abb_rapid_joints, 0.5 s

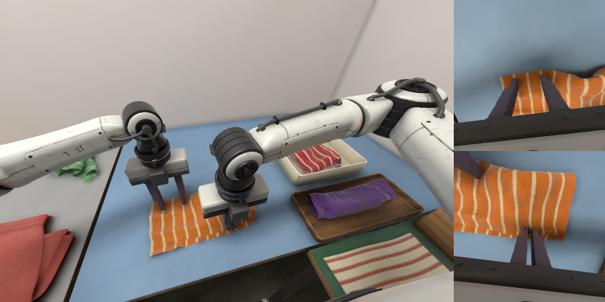R joints 93 31 -96 126 87 -85 95, 331 -82 15, 5 0 -100, 1 -100 0, 8. L joints 83 22 -84 95 -92 95 74, 435 62 14, -7 0 -100, 3 -100 0, 49. Torso joints 221. Base. Head -15 42. Camera 150 -22 437, 72 -19 -67, -26 -97 0
T_ROB_R: MoveAbsJ [93.1,30.5,-95.6,126.2,86.7,-85.5,95.2], vmax, fine, tool0;
T_ROB_R: g_MoveTo 8.4;
T_ROB_L: MoveAbsJ [83.1,22.5,-83.8,95.3,-92.3,95.3,74.3], vmax, fine, tool0;
T_ROB_L: g_MoveTo 49.1;
Set_torso [221.2];
Set_base [0.0,0.0,0.0];
Set_head [-15.1,42.0];

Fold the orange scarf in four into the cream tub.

T_ROB_R: MoveAbsJ [94.3,30.4,-94.2,126.3,88.7,-86.5,95.3], vmax, fine, tool0;
T_ROB_R: g_MoveTo 9.2;
T_ROB_L: MoveAbsJ [84.0,22.1,-83.0,94.6,-90.9,96.7,74.2], vmax, fine, tool0;
